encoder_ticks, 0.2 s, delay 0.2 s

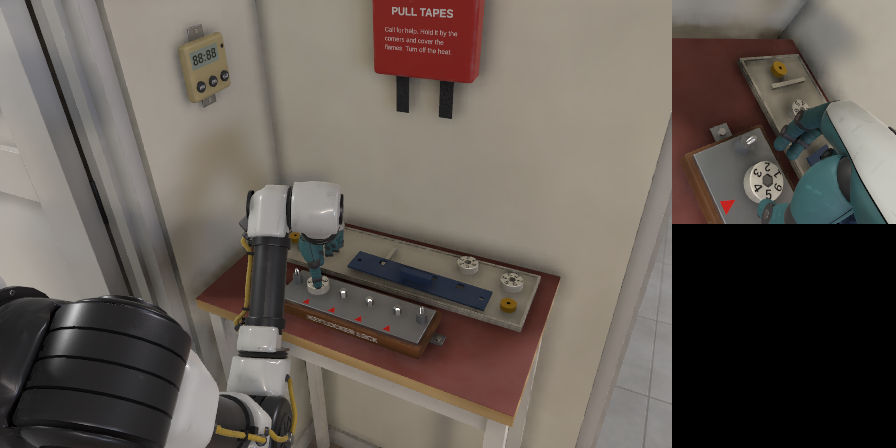R joints 27 2 110 10 -97 -9, 531 -218 933, 2 -1 -100, 97 23 2, 47, tips 15 15 124, 24 78 125, 6 78 125, -10 41 65, -22 39 59. Torso joints 339. Base. Camera -214 -405 1525, 82 16 -54, 15 -99 -6
2353,2073,3302,2158,942,1943,47,15,15,124,24,78,125,6,78,125,-10,41,65,-22,39,59,339,0,0,2048

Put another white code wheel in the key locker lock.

2554,2110,3018,2307,984,1778,47,15,16,124,24,79,125,6,77,125,-10,41,65,-21,39,59,339,0,0,2048
